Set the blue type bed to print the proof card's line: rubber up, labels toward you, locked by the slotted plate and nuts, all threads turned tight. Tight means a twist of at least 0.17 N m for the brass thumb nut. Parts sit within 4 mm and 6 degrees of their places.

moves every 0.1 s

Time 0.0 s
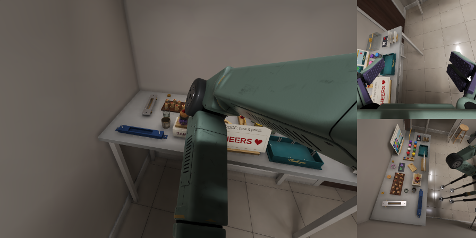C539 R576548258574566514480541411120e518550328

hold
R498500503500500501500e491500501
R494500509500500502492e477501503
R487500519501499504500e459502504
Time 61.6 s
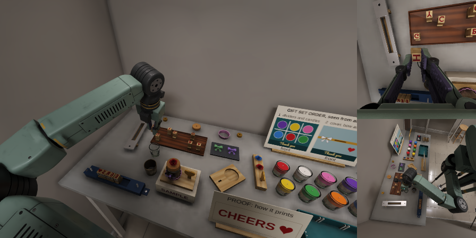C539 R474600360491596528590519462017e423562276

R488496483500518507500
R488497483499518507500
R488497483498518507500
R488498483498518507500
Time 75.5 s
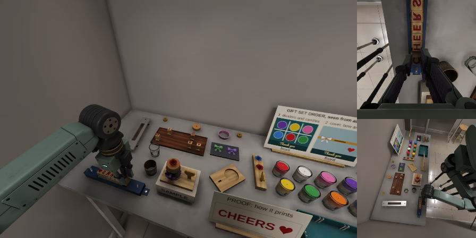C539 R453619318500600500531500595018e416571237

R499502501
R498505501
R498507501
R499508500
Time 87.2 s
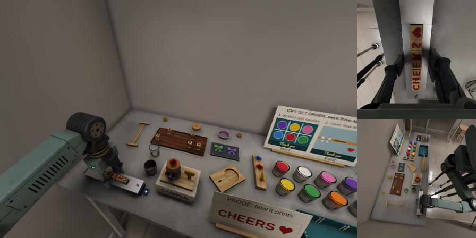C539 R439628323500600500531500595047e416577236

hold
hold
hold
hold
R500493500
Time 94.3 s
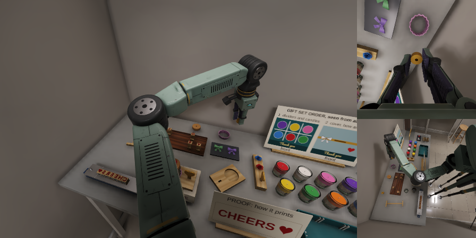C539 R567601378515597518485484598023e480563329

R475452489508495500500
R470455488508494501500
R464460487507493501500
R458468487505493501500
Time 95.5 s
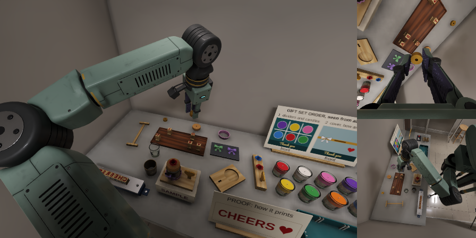C539 R513579358502595532462471588023e438545292

R455501467498493502500e474499455
R456501464498493502500e476501453
R459500461497493502500e478502453
R461501459497493501500
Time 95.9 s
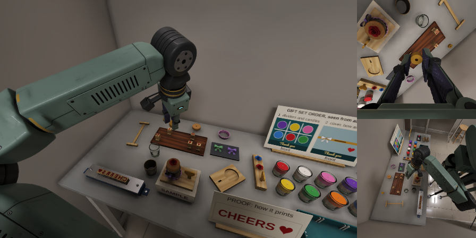C539 R493579341496595530453472584023e428545272

R462507460496494500500
R462514461495494498500e485509443
R463523465494495495500e487515443
R465530468494495493500e490519444
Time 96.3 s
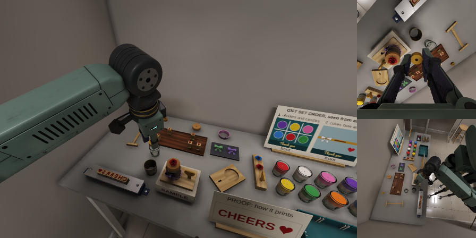C539 R478586326498597523446480581023e421550250

R468537473493496492500e492524452
R470539477492496491500e489545469
R472541480492497491500e486572486
R476538484493498491500e490582498
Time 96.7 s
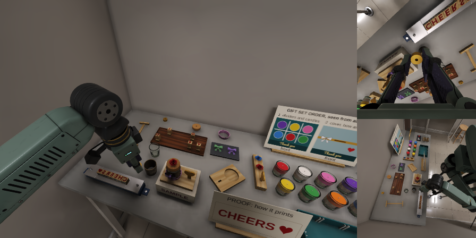C539 R466602316510599514440495580023e417569236

R485531490495499495500e496566503
R493521496497499498500e500536504
R499510500e500514504
Re500502502
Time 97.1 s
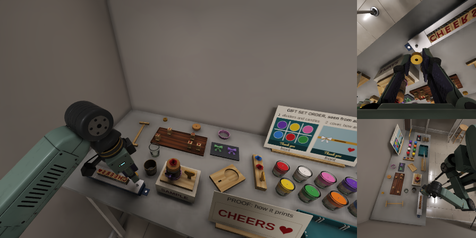C539 R463609314514599510439500579023e416588236

R500500500
hold
R500501500
R500506500e501512504
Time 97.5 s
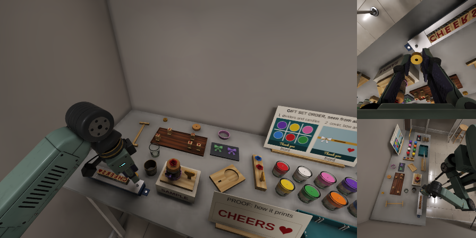C539 R463610314514599510439500579023e416588236

R499514500e502519503
R500521500e503528501
R500524499e504527498
R500521499e505524501
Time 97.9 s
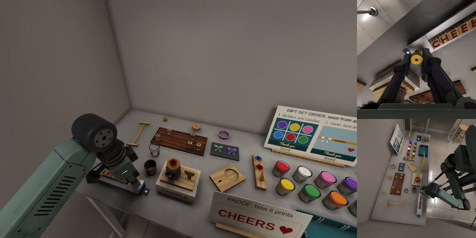C539 R463618314514599510439500579023e417598236

R499514500500500501500e504518502
R500510500
R500507500
R500505500
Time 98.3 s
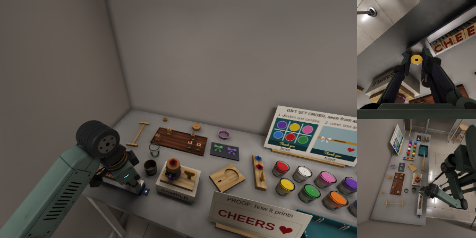C539 R463622314513599510439500579023e418604236

hold
hold
R500502500500500500510
R499502500500500500508
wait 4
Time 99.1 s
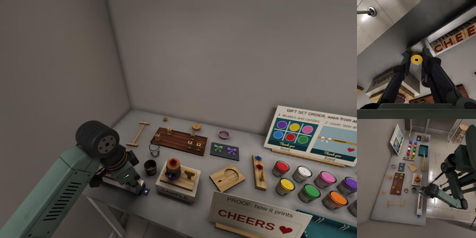C539 R463622314514599510439500579023e418604236

hold
hold
hold
hold
R501500500499500502500e498492502
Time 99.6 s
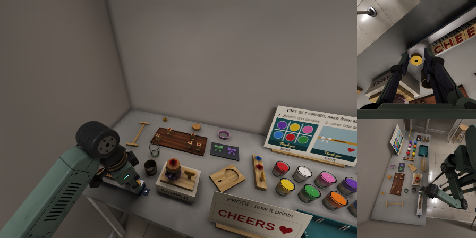C539 R463623314513599510439500579031e418604236

R501500501497500504500e495481505
R501500501495500507500e493468509
R501501501493500508500e493459512
R501501500494500507500e495462509
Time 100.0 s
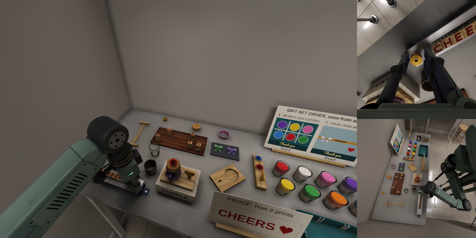C539 R463623315505600504439500579031e416592239

R500500500496500505500
Re499487504
hold
R500500500500500500500
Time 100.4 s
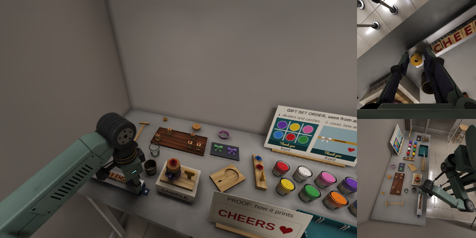C539 R463623315500600500439500579031e415585241

hold
R500500500500500500488
hold
hold
hold
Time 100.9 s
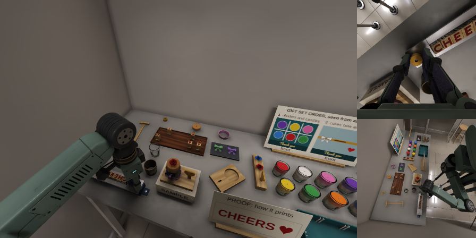C539 R463623314500600500439500579024e415586241

hold
hold
R500500501500504500494e500492499
R500500501500523500500e500470492
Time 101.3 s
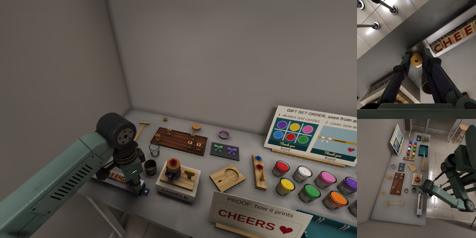C539 R463623315500600500441500581023e415585241

R500500501500543500500e502454489
R500500500500555500500e502469492
R500500500500556500500
R500500500500557500500e499506501
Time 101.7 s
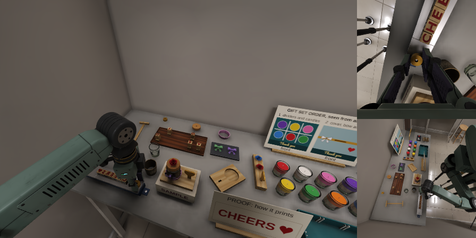C539 R463623315500600500505500600023e416573238

R500500499500557500500e500498499
R500500499500557500500
R500500499500557500500
R500500498500556500500e501495498
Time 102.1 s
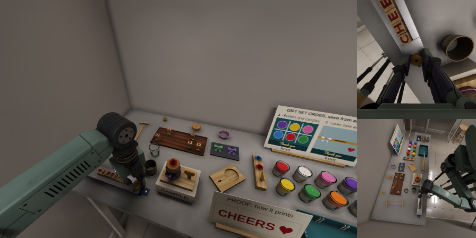C539 R463623315500600500576500565023e416575239

R500500498500557500500
R500500498500557500500
R499500499500557500500e500505501
R499500498499556500500e501492499
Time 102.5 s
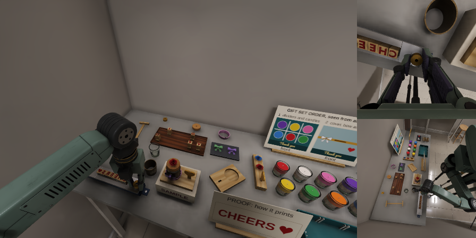C539 R463623315500600501600500490023e416575239

R499500498499557501500
R498500498500557501500
R498500498500557500500e501497498
R498500499499556501500e500492498
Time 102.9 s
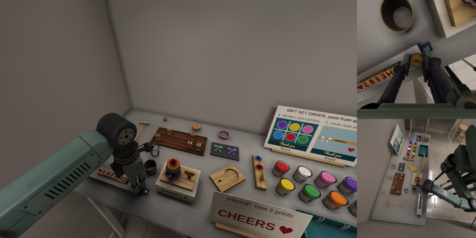C539 R464623315501600501561500421023e416575238

R498500499499557501500
R498500499500557501500e500506502
R498500499500557501500e500495497
R498500499500556501500
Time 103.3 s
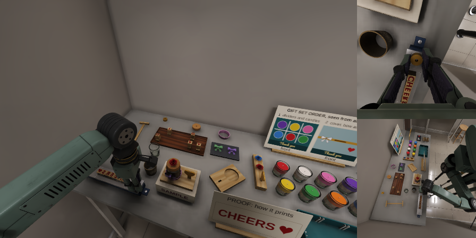C539 R464623315501600500484500401023e416574239

R498500499500555501500
R498500500500557501500e500495498
R498500500500557501500e501491499
R498500500500557501500
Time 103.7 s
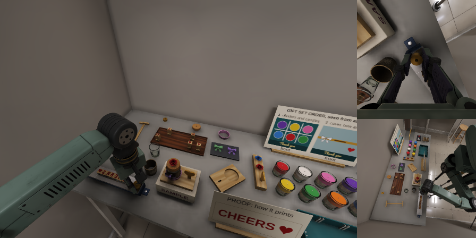C539 R464623315500600500417500444023e416573239

R498500500500556500500
R498499500500556500500
R498499500500553501500
R498499500500533501500
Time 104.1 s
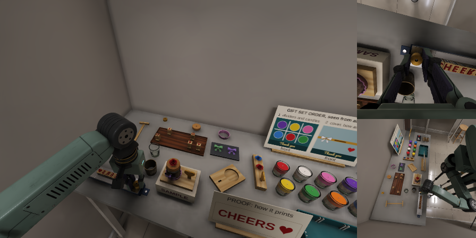C539 R463623314500600500402500519023e415579240

R499499500500514500500
hold
hold
R499499500500499501510
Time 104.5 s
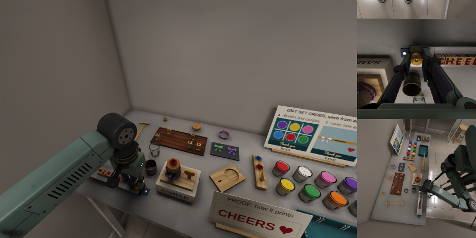C539 R463623315500600500405501531023e415580240

R499499500500499501507
R499500500
hold
R500500500500496500500
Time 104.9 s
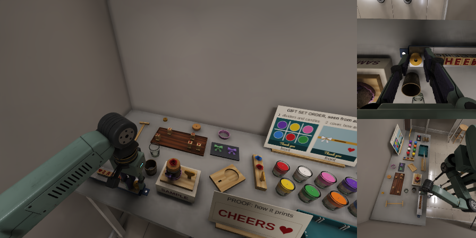C539 R463623315500600500405500530030e415580240

R500500500501478500500
R500500500501457500500
R500500500500446500500
R500500500500443499500
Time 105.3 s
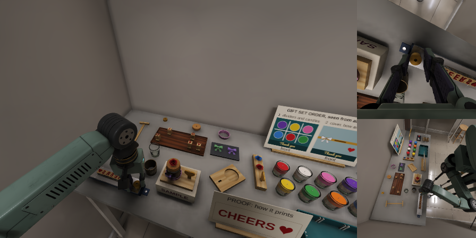C539 R463623315499600500402499480030e416576239

R500500500500444499500
R500500500500444500500
R500500500500443500500e503480497
R500500500500444500500
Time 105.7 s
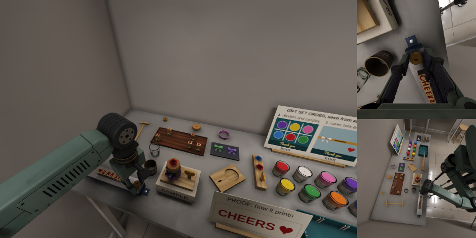C539 R463623315500600500447500415030e416570238

R500500500500444500500
R500500500500443500500
R500500500500443500500
R500500500500443500500e502493499
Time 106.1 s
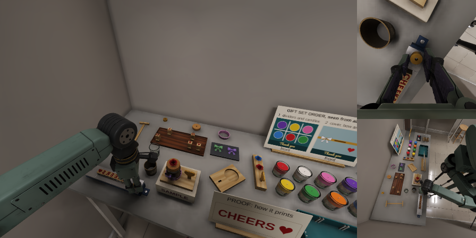C539 R463623315500600500525500403030e418562237

R500500500500444500500e500501500
R500500500501444500500e499506499
R500500500501444500500
R500501500500443500500e500499499
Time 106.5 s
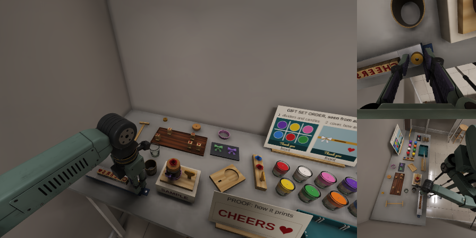C539 R463623315500600500587500451030e418562236

R500500500500443500500e499503500
R500500500500444500500e499504501
R500500500500444500500e500499500
R500501500500443500500e500499500
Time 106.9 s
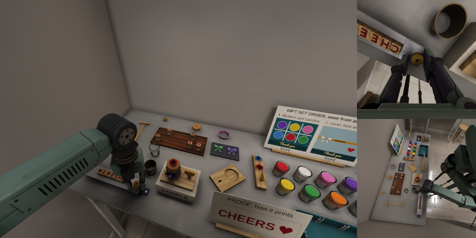C539 R463623315500600500596500529030e418563236

R500500500500443500500e500500500
R500500500500444500500e500500500
R500500500500444500500e500501500
R500500500500443500500e499503500
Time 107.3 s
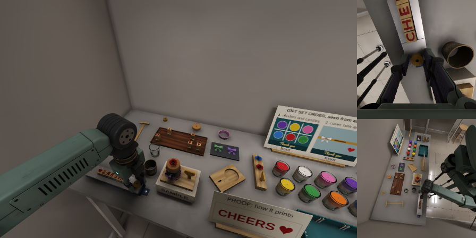C539 R463623315500600500544500590030e418563236

R500500500500444500500e500499500
R500500500500443500500e500499500
R500501500500444500500e500501500
R501500500500447500500e500499500
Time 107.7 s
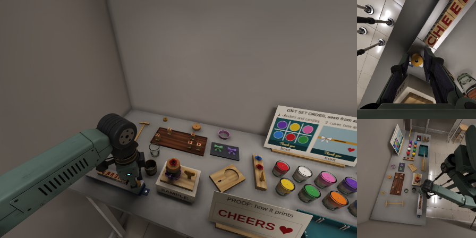C539 R463623315500600500466500594030e418563236

R500500500500465500500
R500500500500486500500
hold
R500500500500500500489
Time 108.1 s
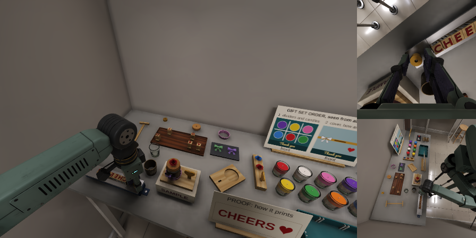C539 R463623315500600500438500579030e418562236

hold
hold
hold
hold
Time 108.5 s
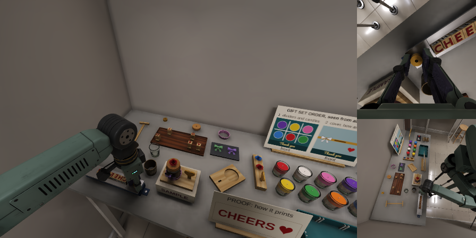C539 R463623315500600500438500579024e418562236

hold
R500500500500504500494
R500500500500523500500
R500500500500544500500
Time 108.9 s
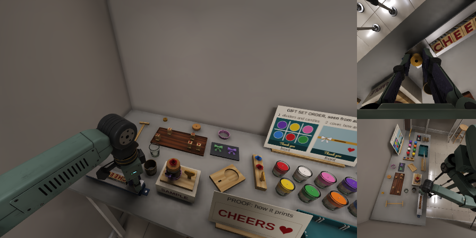C539 R463623315500600500449500586023e418563236

R500500500500554500500
R500500500500556500500e496519502
R500500500500557500500
R500500500500557500500
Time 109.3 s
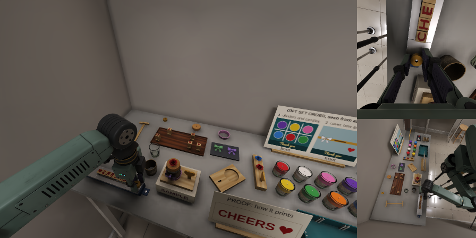C539 R463624315500600500524500597023e416570238

R500500499500558500500
R500500499500557500500e498518502
R500500499500556500500e500505501
R500500499499557500500e500495499
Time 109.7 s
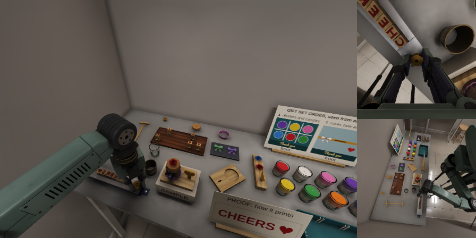C539 R463623315500600501588500548023e416575238

R500500499499556500500
R499499498499557500500
R499499498500556500500e501497499
R499499498500557500500e501493498
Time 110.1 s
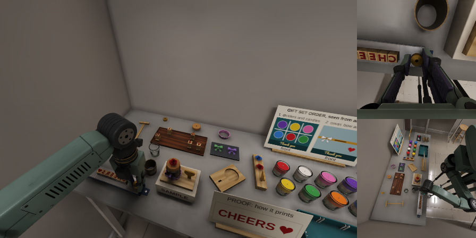C539 R463623315501600500596500470023e416575239

R499499498500557501500
R499499498499557501500e500498501
R498499499499556501500e500493499
R498499499500557501500
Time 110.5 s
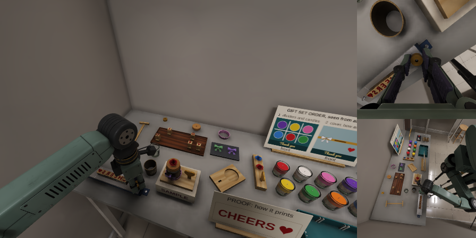C539 R464624315500600500544500410023e416574239

R498499499500556500500
R498499499500556501500e501494499
R498499499500556501500e501490498
R498499499500556501500
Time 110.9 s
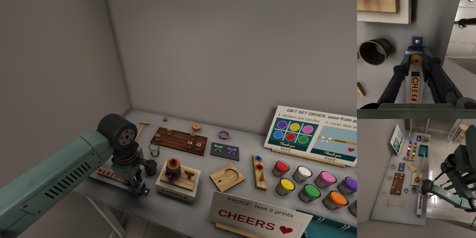C539 R464624315500600500464500407023e416574238

R498499499500555501500e500506502
R498499500500557501500e500494498
R498499500500556501500
R498499500500557501500
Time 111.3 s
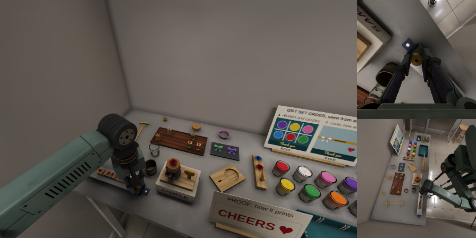C539 R463624315500600500408500461023e416575239

R498499500500557500500
R498499500500553500500
R498499500500535501500
hold
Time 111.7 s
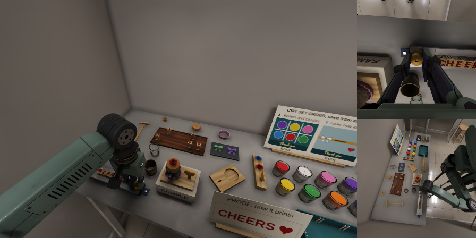C539 R463624315500600500404500529023e415580240

hold
hold
R499499500501500500510
R499499500501500500507
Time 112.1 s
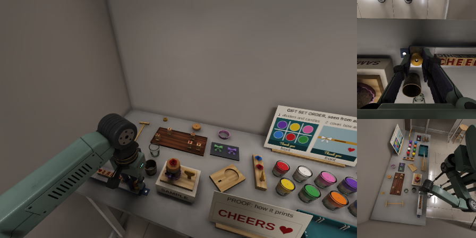C539 R463623315500600500405500531024e415580240

hold
hold
R500500500499487501500
R500500500499466500500e501487500
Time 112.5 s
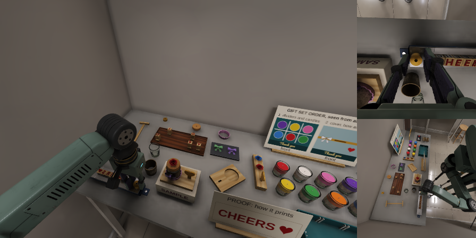C539 R463623315500600500403500524030e415579240

R500500500500451500500
R499500500500444500500
R500500500500443500500
R500500500500444500500
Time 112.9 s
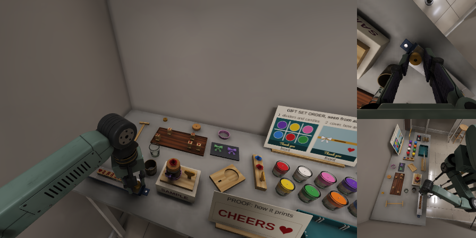C539 R463623315500600500412500452030e416573238

R500500500500444500500
R500500500500443500500
R500500500500443500500
R500500500500444500500
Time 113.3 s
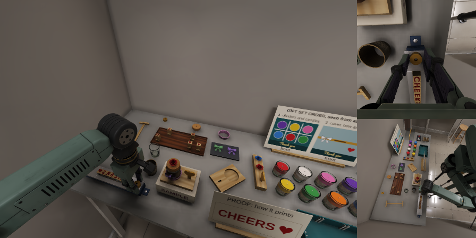C539 R463624315500600500474500403030e417567237

R500499500500443500500
R500500500500444500500e502491498
R500500500500444500500e501497499
R500500500500444500500e500499499
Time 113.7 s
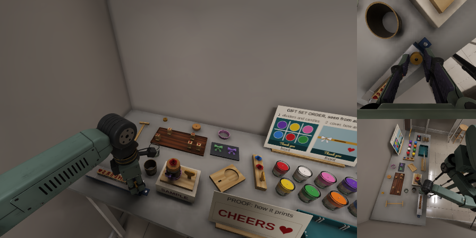C539 R463623315500600499543499410030e418562237

R500499500500443500500e500499499
R500500500500444500500e500501500
R500501500500443500500e499504499
R500500500500443501500e499502500
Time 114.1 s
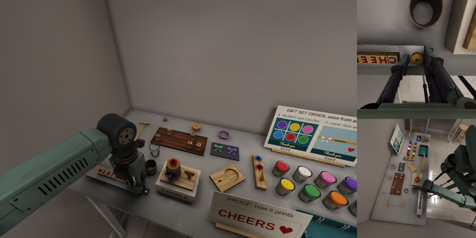C539 R463623315500600500598499480030e418563236

R500500500500443501500e500500501
R500500500500444500500e500501500
R500500500500443500500e500499499
R500500500500443500500e500499499
